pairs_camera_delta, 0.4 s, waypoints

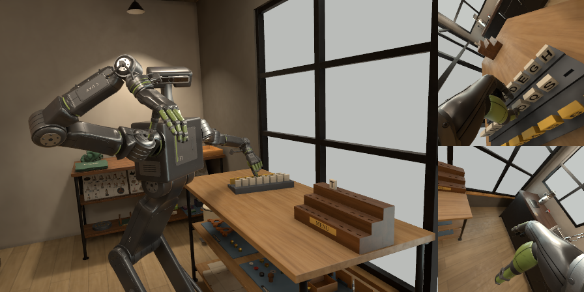R -144 -24 884, 6 99 15, 88 2 -47, 96, tips 15 -12 123, 21 106 124, 4 106 125, -13 107 122, -28 104 102. L 230 179 1986, 30 94 13, -21 -6 98, 13, tips 16 -27 125, 15 -66 126, 7 -44 74, -10 -40 66, -21 -39 59. Base. Camera 566, -6 -99 -15

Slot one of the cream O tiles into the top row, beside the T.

R: position x=+0 y=+0 z=+0 | L: position x=+1 y=+17 z=+3 rotation rx=+0.1 ry=+0.0 rz=+0.0 grip=-12 thumb thumb_x=-1 thumb_y=-8 thumb_z=+0 index index_x=+1 index_y=+11 index_z=+0 middle middle_x=+0 middle_y=+0 middle_z=+0 ring ring_x=+0 ring_y=+0 ring_z=+0 little little_x=+0 little_y=+0 little_z=-1 | base forward=+0 left=+0 turn_left=+0.0
